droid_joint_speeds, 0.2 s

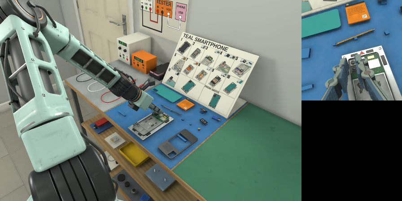R joints -51 54 -46 117 -17 -6 -104, 598 0 46, 56 -34 -76, -52 -85 0, 16. Torso joints 405. Base. Camera -120 -171 647, 77 21 -60, 26 -96 0

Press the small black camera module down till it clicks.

[-0.02, 0.00, -0.01, 0.02, 0.01, -0.01, 0.01, 1.00, 0.000, 0.000, 0.000, 0.00]
